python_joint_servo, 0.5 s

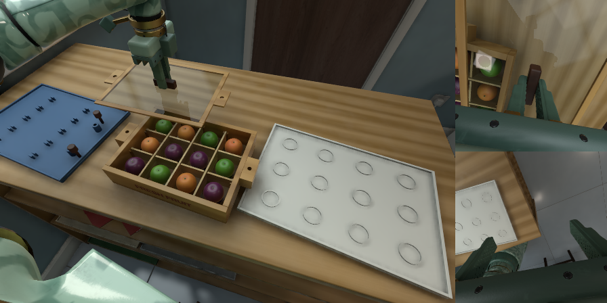R joints 136 52 -100 76 -131 144 148, 542 -384 303, 0 0 -100, 0 -100 0, 110. L joints 95 61 -72 93 129 -124 -7, 544 381 113, 1 1 -100, 99 16 1, 15. Torso joints 215. Base. Head 26 52. Camera 189 33 440, 55 27 -79, 44 -90 0
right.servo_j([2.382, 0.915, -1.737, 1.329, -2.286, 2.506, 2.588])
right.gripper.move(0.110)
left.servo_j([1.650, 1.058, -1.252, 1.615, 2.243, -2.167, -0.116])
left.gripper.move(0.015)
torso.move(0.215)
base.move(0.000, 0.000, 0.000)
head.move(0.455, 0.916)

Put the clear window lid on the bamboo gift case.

right.servo_j([2.382, 0.915, -1.736, 1.330, -2.286, 2.505, 2.589])
left.servo_j([1.679, 1.111, -1.324, 2.077, 2.307, -2.116, 0.239])
left.gripper.move(0.000)
